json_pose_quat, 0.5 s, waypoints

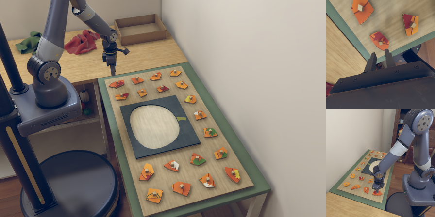R 407 76 897, -1 -1 -100, -46 -89 1, 27. Base. Camera -106 -1264 1915, 39 63 -67, 85 -53 0
{"arm": {"position": [0.407, 0.076, 0.897], "rotation": [0.007, 0.972, -0.235, -0.003], "gripper": 0.027}, "base": [0.000, 0.000, 0.000]}

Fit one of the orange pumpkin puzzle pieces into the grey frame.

{"arm": {"position": [0.415, 0.090, 0.887], "rotation": [0.003, 0.971, -0.241, -0.001]}}
